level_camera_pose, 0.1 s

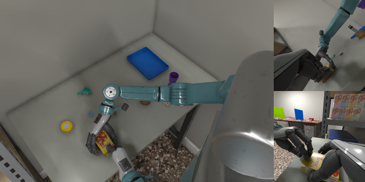R -71 917 417, 32 78 -54, -82 -7 -58, 74, tips 15 2 124, 21 90 125, 4 91 125. L -40 896 392, -42 69 59, 40 72 -57, 0, tips 15 -40 124, 21 -52 125, 4 -52 125. Base. Camera 940, 5 79 61, 100 -6 0
R482729354532578446418493442074t500500500i500500500m500500500 L490724348458569559540572443000t500500500i500500500m500500500 B500500500

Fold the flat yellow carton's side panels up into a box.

R483729355532577446418494443073t499501500 Lt501491497i500506497m500503499
